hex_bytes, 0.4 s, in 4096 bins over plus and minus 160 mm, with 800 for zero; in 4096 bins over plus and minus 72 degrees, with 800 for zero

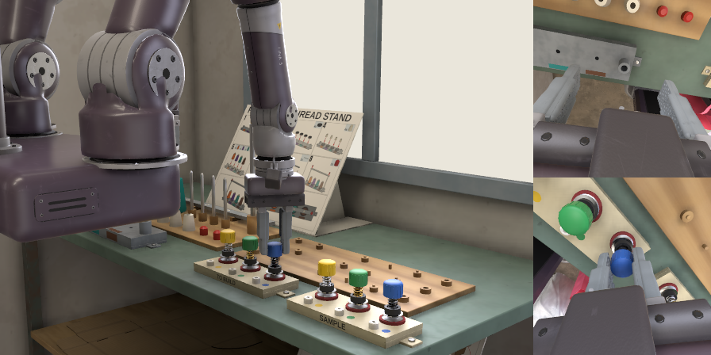R 11 312 1124, 0 100 0, 99 0 16, 26. L -232 195 1446, 0 100 0, 64 0 -76, 94. Base. Camera 385, 0 17 99, 100 1 0

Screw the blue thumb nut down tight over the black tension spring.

8017FE80280080ADC3FFF800800800800800800000800800800
